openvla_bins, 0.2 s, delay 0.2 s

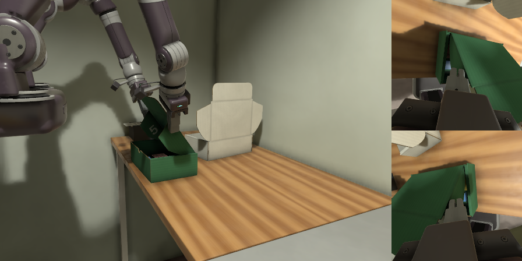R -66 -10 820, -3 77 64, 44 58 -68, 2. L -179 -56 1032, 34 93 -11, 39 -25 -88, 3. Base. Camera 323, 1 -98 -20

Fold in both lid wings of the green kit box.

121 147 128 130 130 124 18 121 147 128 131 128 125 19 128 128 128
